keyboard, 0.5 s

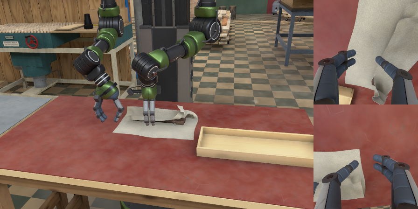R -211 506 1023, -3 100 1, -96 -3 26, 34, tips 0 -26 146, 12 25 146, -12 25 146. L -46 508 1008, 0 100 -6, 7 6 100, 46, tips 0 32 146, 12 -31 146, -12 -31 146. Base. Camera 559, -2 41 91, 100 5 0

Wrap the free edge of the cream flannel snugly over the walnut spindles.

R> d9 f1 s3 x1 L> d28 s14 i1 q19 x13 thumb 0 -2 0 index 0 2 0 middle 0 2 0
